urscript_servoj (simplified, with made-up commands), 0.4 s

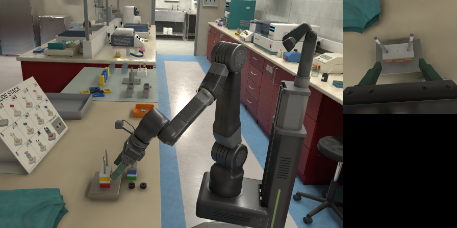R joints -56 18 103 -39 37 67, 440 331 80, 56 16 -82, 27 -96 0, 84. Torso joints 252. Base. Camera 65 1204 664, 20 -91 -37, -97 -23 4
servoj([-0.9857, 0.3107, 1.8048, -0.6737, 0.6466, 1.1774])
rq_move(61)
set_torso([0.252])
set_base([0.000, 0.000, 0.0000])

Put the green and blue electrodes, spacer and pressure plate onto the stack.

servoj([-1.0246, 0.0941, 2.0165, -0.6131, 0.6864, 1.1617])
set_base([0.000, 0.000, -0.0001])
